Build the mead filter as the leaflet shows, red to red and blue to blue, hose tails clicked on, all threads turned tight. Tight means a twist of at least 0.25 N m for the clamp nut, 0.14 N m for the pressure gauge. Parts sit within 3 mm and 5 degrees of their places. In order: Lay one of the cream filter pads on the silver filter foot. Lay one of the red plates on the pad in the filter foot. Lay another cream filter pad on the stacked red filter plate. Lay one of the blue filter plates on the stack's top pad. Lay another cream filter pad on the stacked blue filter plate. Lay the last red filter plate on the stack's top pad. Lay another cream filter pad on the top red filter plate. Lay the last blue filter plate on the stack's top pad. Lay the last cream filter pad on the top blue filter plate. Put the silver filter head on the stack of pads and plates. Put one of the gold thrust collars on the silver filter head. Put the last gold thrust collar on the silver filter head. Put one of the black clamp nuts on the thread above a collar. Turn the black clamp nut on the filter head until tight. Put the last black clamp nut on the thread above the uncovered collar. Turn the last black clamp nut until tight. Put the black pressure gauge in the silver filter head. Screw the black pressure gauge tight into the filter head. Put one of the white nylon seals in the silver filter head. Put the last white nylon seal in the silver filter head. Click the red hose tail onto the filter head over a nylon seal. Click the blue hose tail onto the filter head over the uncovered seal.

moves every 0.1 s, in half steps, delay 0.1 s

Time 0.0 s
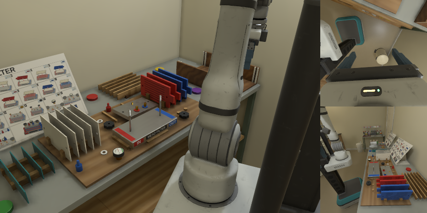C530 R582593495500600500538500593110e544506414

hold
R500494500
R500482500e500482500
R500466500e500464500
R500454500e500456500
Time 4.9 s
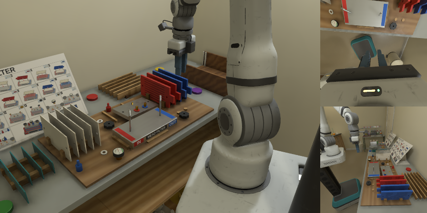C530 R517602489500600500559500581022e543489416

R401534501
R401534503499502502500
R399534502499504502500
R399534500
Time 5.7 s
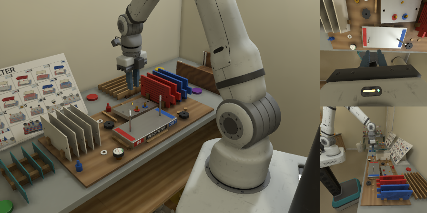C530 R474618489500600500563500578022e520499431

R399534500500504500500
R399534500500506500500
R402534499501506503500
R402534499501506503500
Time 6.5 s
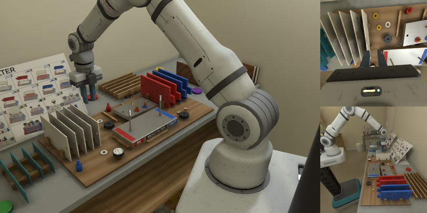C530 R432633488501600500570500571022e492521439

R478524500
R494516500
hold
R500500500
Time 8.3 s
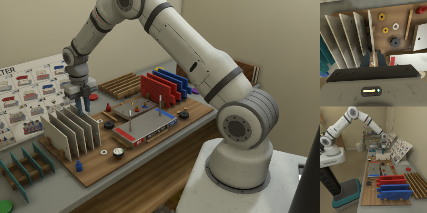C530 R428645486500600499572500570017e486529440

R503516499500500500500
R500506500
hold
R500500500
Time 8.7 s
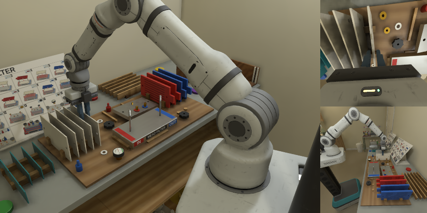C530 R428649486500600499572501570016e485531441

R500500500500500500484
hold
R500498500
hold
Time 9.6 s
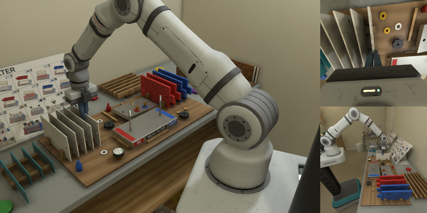C530 R427649486500600499572501570003e485531441

R504456500502502501500
R511454500507508505500
R519460501512516509500
R527470502516522515500
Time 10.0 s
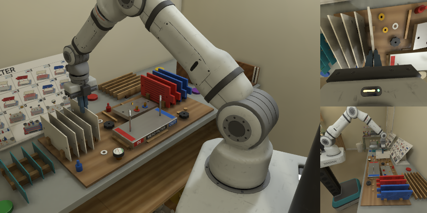C530 R428641486498600501573500568003e488525439

R532478501517524517500
R534482500516524521500
R533482502515524523500
R531482503514524525500
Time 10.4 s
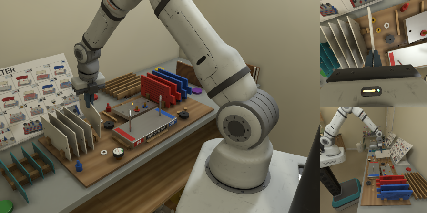C530 R435635486487598514584503555003e496514434

R531482503512524524500
R531484503512522526500
R531484503511520528500
R531486503508520529500
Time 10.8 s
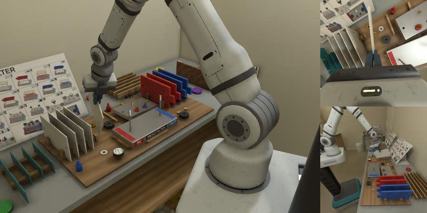C530 R441632487473592528591515540003e504507430

R530486505506520530500
R531488508505520532500
R532488506505518532500
R534492506505516532500
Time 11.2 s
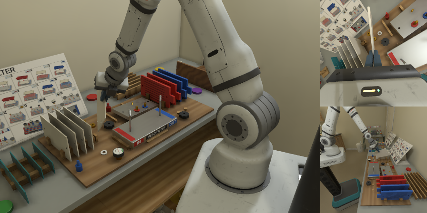C530 R448629488458582538590534527003e510503429

R534492506502516533500
R536494507502514535500
R536496505502514535500
R539500504500514534500
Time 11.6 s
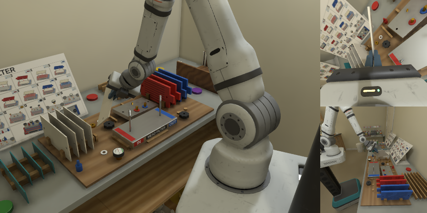C530 R456627489444569546582555518003e515502432

R538502506498514533500
R541502505498514533500
R541502505500514534500
R542504503500512534500
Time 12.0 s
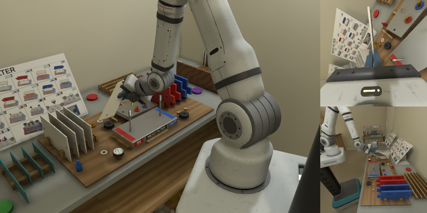C530 R464627490433554552567574509003e517505440

R543506506497512535500
R545506504497514535500
R545508504497514535500
R544508504498514533500
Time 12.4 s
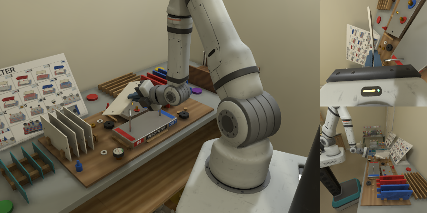C530 R474628491427536558546589503003e519514452

R545508504498514533500
R548508503499514536500
R548508503500514534500
R544510502501512530500
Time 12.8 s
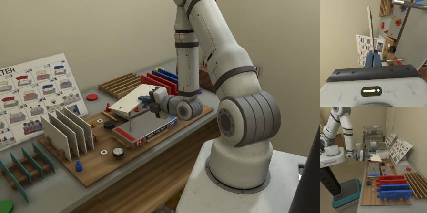C530 R484630491427518565522598498003e523527466

R539512500501510526500
R525514501500508517500
R510516502
R503512499
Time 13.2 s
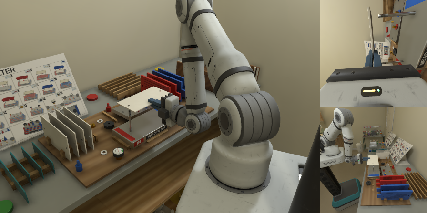C530 R492632492429505571504600497003e526541475

R500506500499500502500
hold
hold
hold
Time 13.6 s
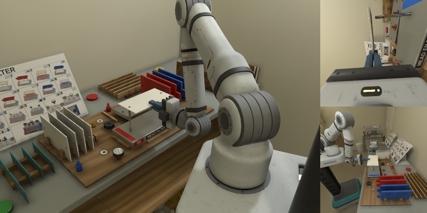C530 R493635492430504571502600497003e526543477

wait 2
R500502500
R501504503
R500508506503498499500
R499512508
R500516506
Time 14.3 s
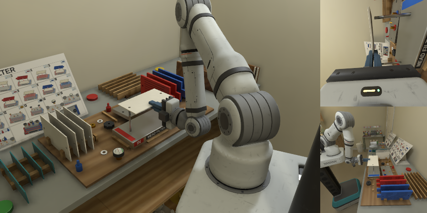C530 R492636492430504571502600497003e526544477

R499514502
R500510500
hold
hold
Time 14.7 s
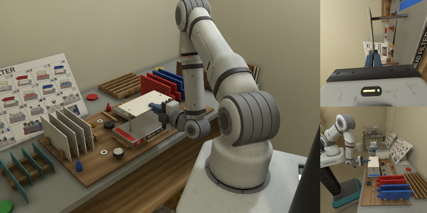C530 R492639493429503571503600498003e526547479

R500500500
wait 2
R500506500498500499500
R500518500
R500536500497500497500
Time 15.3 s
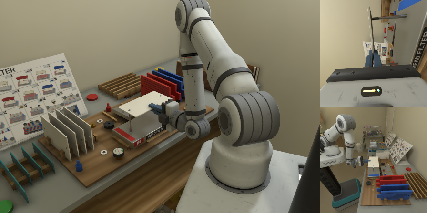C530 R492639493429504571503600497003e526548479

R500554500495500496500
R500562500493500495500
R500562500494500493500
R500552500494500493500
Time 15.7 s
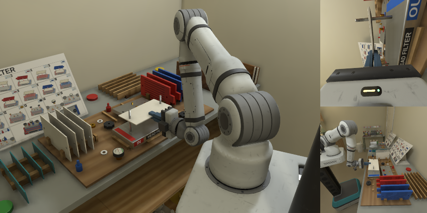C530 R492650493430508570505600494003e525557482

R500542500494500493500
R500526500
R500510500
R500502500
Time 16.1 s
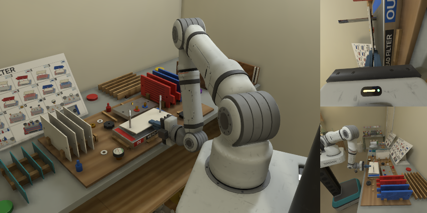C530 R492659493430514570509599490003e525563483

hold
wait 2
R500500500500500500510
R500500500500500500508
hold
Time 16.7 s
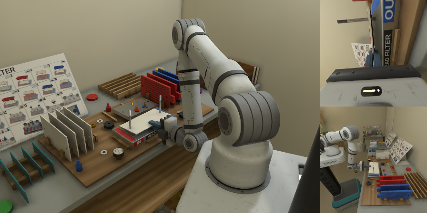C530 R492659493430514570510599490003e525564483

hold
hold
hold
R503500497
R507500492
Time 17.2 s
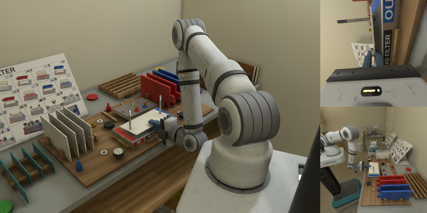C530 R492659493430514570510599490011e525564483

R517498483
R526498476499500497500
R531498480500500489500
R530496490503500482504
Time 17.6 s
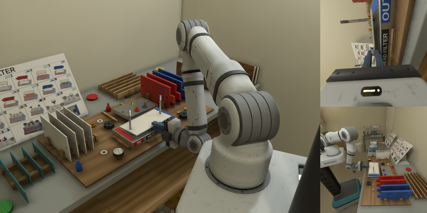C530 R497659489430515570511599490011e528565485

R524494505502500473500
R522492515502498467506
R523488519501496464500
R523488524501496464500
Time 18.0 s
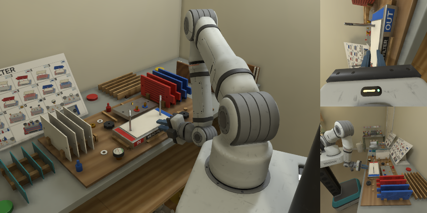C530 R502658491434529570532594491017e534556484

R521488525502496462500
R519486524502496462504
R519486524499494463500
R520486527499494463500
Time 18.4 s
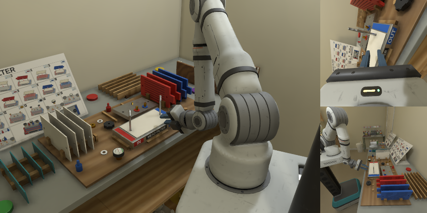C530 R506655496442545568557582494021e537539477

R519484529499492463500
R517484528499492463504
R518482531497492463500
R517482534497492463500
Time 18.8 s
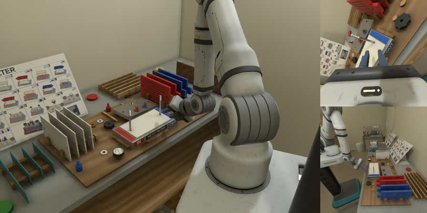C530 R510652502453561564577563497025e538524468

R514482535495490464500
R514482537495490464500
R513480539495488464500
R512480543492488465503
